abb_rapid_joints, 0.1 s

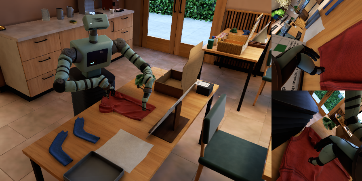R joints 69 51 -71 121 103 -62 -13, 348 -32 62, 0 0 -100, -30 95 0, 32, tips 13 17 104, 18 61 105, 3 62 105. L joints 60 33 -38 78 79 -73 12, 622 89 52, 0 0 -100, -67 74 0, 31, tips 13 -18 105, 18 -61 105, 3 -61 105. Torso joints 182. Base. Camera 1613 -800 968, -67 55 -50, 62 78 2
T_ROB_R: MoveAbsJ [68.9,51.0,-70.7,121.3,103.2,-62.2,-13.3], vmax, fine, tool0;
T_ROB_R: g_MoveTo 31.8;
T_ROB_R: Set_thumb [12.7,17.0,104.5];
T_ROB_R: Set_index [17.7,61.2,105.4];
T_ROB_R: Set_middle [3.3,61.5,105.2];
T_ROB_L: MoveAbsJ [60.2,33.0,-38.2,77.5,78.6,-72.9,12.1], vmax, fine, tool0;
T_ROB_L: g_MoveTo 31.1;
T_ROB_L: Set_thumb [13.0,-17.6,104.6];
T_ROB_L: Set_index [17.8,-61.1,105.2];
T_ROB_L: Set_middle [3.5,-61.4,105.1];
Set_torso [182.1];
Set_base [0.0,0.0,0.0];

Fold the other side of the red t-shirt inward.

T_ROB_R: MoveAbsJ [68.6,52.8,-70.1,121.6,104.8,-62.3,-15.1], vmax, fine, tool0;
T_ROB_R: g_MoveTo 35.9;
T_ROB_R: Set_thumb [12.6,15.0,104.5];
T_ROB_R: Set_index [17.8,64.2,105.4];
T_ROB_R: Set_middle [3.3,63.5,105.2];
T_ROB_L: MoveAbsJ [60.9,32.2,-38.5,76.8,78.3,-72.9,12.4], vmax, fine, tool0;
T_ROB_L: g_MoveTo 36.2;
T_ROB_L: Set_thumb [13.0,-14.6,104.6];
T_ROB_L: Set_index [17.8,-64.1,105.2];
T_ROB_L: Set_middle [3.5,-63.4,105.0];
Set_base [0.1,0.1,0.0];
